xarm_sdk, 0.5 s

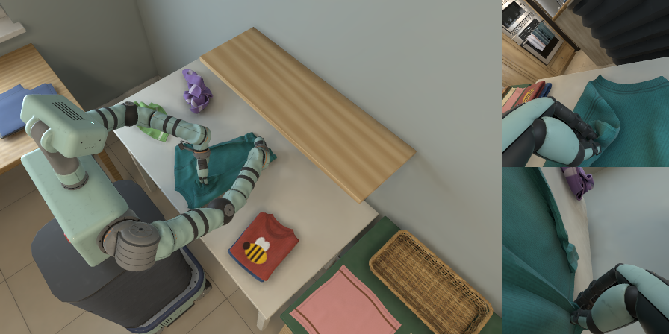R 696 -42 25, 46 0 -89, 45 86 23, 1, tips 13 32 105, 18 44 106, 5 46 106. L 402 -2 28, 0 0 -100, 50 87 0, 0, tips 14 -33 104, 18 -46 106, 4 -42 103. Base. Camera 101 -643 1276, 34 39 -86, 76 -65 0
right.set_servo_cartesian([695.8, -42.3, 24.6, 165.6, 23.3, 146.8])
right.set_gripper_position(7)
right.move_thumb(12.7, 31.8, 104.5)
right.move_index(18.2, 44.3, 105.6)
right.move_middle(4.8, 45.8, 105.7)
left.set_servo_cartesian([402.1, -1.8, 28.2, 180.0, -0.2, 150.2])
left.set_gripper_position(0)
left.move_thumb(14.2, -33.3, 104.1)
left.move_index(17.7, -45.9, 105.9)
left.move_middle(3.9, -41.6, 103.4)
base.move(0.0, 0.0, 0.0)

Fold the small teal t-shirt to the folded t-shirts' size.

right.set_servo_cartesian([695.8, -42.1, 24.6, 165.6, 23.3, 146.8])
right.set_gripper_position(281)
right.move_thumb(12.6, 19.6, 104.2)
right.move_index(17.5, 58.8, 105.3)
right.move_middle(3.3, 58.6, 105.4)
left.set_servo_cartesian([402.4, -1.1, 27.6, 180.0, -0.2, 150.2])
left.set_gripper_position(286)
left.move_thumb(12.5, -19.7, 104.8)
left.move_index(17.4, -59.3, 104.9)
left.move_middle(3.7, -59.3, 104.7)
base.move(0.1, 0.0, 0.0)
